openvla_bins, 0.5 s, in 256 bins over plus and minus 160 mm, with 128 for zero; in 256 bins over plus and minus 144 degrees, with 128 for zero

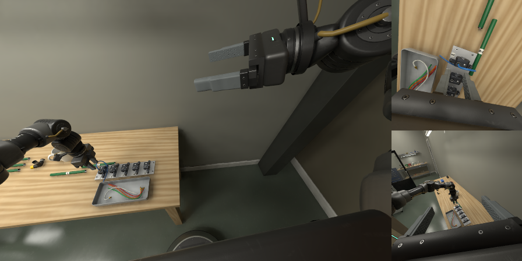R 27 -123 257, -92 0 40, 26 -75 61, 110. L -560 189 720, 0 69 73, -21 -71 67, 30. Base. Head -9 47. Camera 1629, 0 -69 -73

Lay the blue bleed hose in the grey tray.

128 128 128 128 128 128 255 131 129 128 128 167 169 69 128 128 128 128 128
